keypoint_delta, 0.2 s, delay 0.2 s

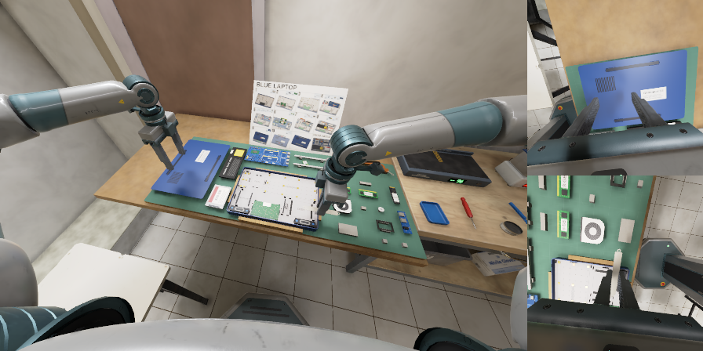R 186 502 289, 1 100 -1, -21 0 -98, 15. L -341 476 495, -1 100 0, 21 0 98, 76. Base. Camera 596, 0 76 65, 100 0 0

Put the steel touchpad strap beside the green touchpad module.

R386501533498500497500500506 L499500500501499500501499500 B500500500
